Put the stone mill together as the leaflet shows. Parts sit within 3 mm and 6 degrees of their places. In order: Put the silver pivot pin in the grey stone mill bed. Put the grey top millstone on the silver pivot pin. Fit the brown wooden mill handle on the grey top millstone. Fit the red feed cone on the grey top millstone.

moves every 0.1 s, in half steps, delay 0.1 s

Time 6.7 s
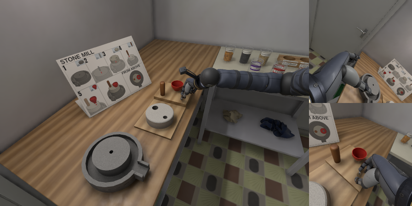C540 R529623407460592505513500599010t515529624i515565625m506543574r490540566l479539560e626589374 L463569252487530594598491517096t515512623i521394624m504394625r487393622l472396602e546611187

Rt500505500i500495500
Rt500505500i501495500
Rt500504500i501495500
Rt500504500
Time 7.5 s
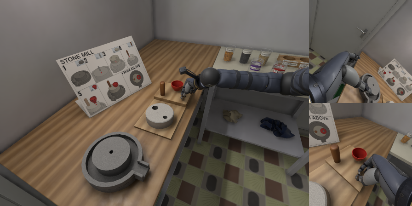C540 R529623407460592505513500599000t515535624i516558625m506544572r490540564l479539558e626589374 L463569252487530594598491517096t515512623i521394624m504394625r487393622l472396602e546611187

Rm500500497r500500497l501501497
Rm500500497r500500497
Rm500500497r500500497l500500498
Ri501490497m500500497r500500497l500500498
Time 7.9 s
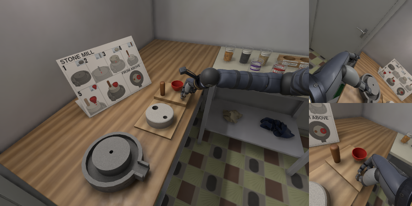C540 R529623407460592505513500599000t515535624i516557625m506544569r490540561l479540555e626589374 L463569252487530594598491517096t515512623i521394624m504394625r487393622l472396602e546611187

hold
R500488500m500500497r500501497l500501498
R500466500
R496450495500498500500m500500497l500501498
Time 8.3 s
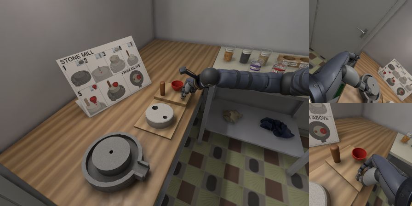C540 R529620407460592505513500599000t515536624i516558625m507544565r491541558l479540552e625588375 L463569252487530594598491517096t515512623i521394624m504394625r487393622l472396602e546611187

R487448486500494500500m500501498r499501499
R472454468500488500500e478480522
R453462446500478500500
R438468431500470500500m500500499r500502499l500501499
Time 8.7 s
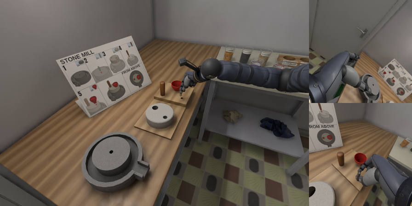C540 R524611402460592502506500600001t515536624i516558625m507545563r490541557l478541551e620585379 L463569252487530594598491517096t515512623i521394624m504394625r487393622l472396602e546611187

R432472425500468500500
R431474422500468500500
R431478422500468500500e434498511
R430482421498468499500e430506502
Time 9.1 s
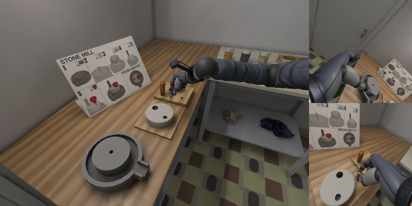C540 R509605384461592493482499598001t515536624i516558625m507545563r490543556l478542550e607584382 L463569252487530594598491517096t515512623i521394624m504394625r487393622l472396602e546611187

R428484420497468501500e427514491
R428486420499468502500
R431490420499468502500
R431490420499468502500
